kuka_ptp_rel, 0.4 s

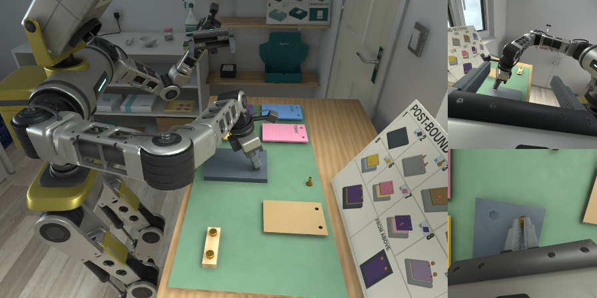R joints 93 30 -97 98 -105 73 57, 513 -79 55, 33 8 -94, 24 -97 0, 7. L joints 40 31 3 107 -61 88 -39, 404 151 300, 0 -100 -7, -100 1 -8, 110. Torso joints 407. Base. Camera 394 -793 615, 3 81 -58, 100 -5 -2

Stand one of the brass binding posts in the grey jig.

R: PTP_REL {A1 -0.19, A2 -0.21, A3 -0.10, A4 -0.24, A5 -0.17, A6 -0.15, A7 0.03}
R: GRIP(0.0)
L: PTP_REL {A1 0.05, A2 0.03, A3 0.04, A4 -0.06, A5 0.06, A6 0.03, A7 0.02}
